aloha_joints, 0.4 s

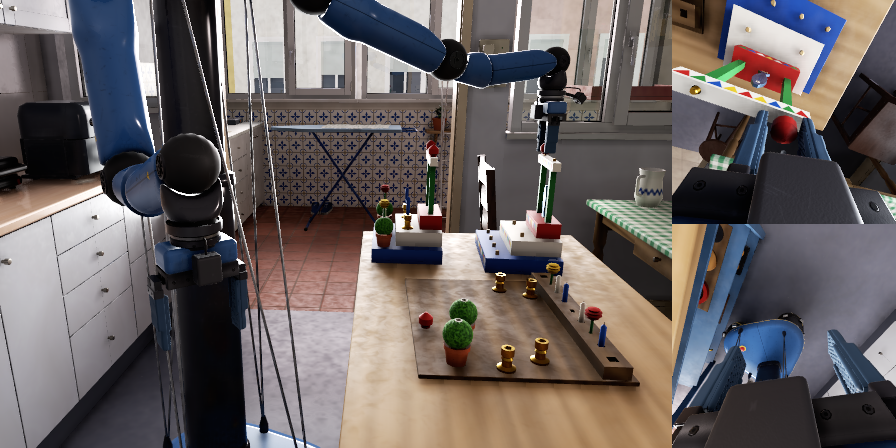R joints 0 8 101 0 -109 0, 480 -216 166, 0 0 -100, 0 -100 0, 94. L joints 75 60 36 1 -97 163, 249 845 300, 2 -1 -100, -85 53 -2, 36. Torso joints 830. Base. Camera 1123 -431 495, -80 54 -27, 56 83 0
[1.315, 1.053, 0.626, 0.019, -1.684, 2.846, 0.38, 0.000, 0.142, 1.763, 0.000, -1.905, 0.000, 1.00, 0.830, 0.000, 0.000, 0.000]

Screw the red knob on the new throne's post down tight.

[1.315, 1.053, 0.626, 0.019, -1.685, 2.844, 0.00, 0.000, 0.142, 1.763, 0.000, -1.905, 0.000, 1.00, 0.830, 0.000, 0.000, 0.000]
